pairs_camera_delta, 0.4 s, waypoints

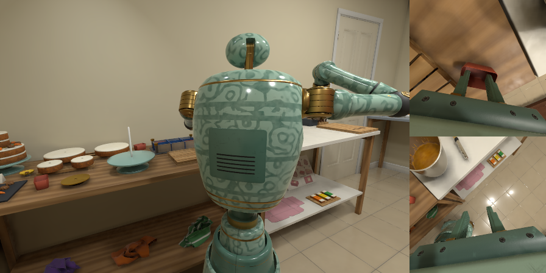R 563 -122 967, 15 80 58, 99 -9 -13, 40. L 209 61 1195, 2 97 22, 91 8 -41, 35. Base. Camera 1222, -3 -97 -22

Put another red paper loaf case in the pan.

R: position x=+0 y=+0 z=+0 | L: position x=+0 y=+5 z=+1 grip=+11 | base forward=+0 left=+0 turn_left=+0.0
